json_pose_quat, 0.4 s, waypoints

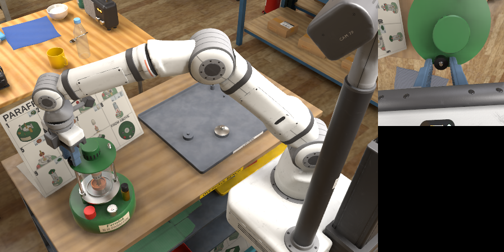R 433 519 272, -1 -1 -100, -98 -21 1, 30. Base. Camera -321 721 1074, 56 -45 -69, -63 -78 0
{"arm": {"position": [0.433, 0.519, 0.272], "rotation": [0.006, 0.779, -0.627, -0.001], "gripper": 0.030}, "base": [0.000, 0.000, 0.000]}

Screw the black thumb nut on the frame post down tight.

{"arm": {"position": [0.433, 0.519, 0.271], "rotation": [0.003, 0.973, -0.231, -0.001]}}
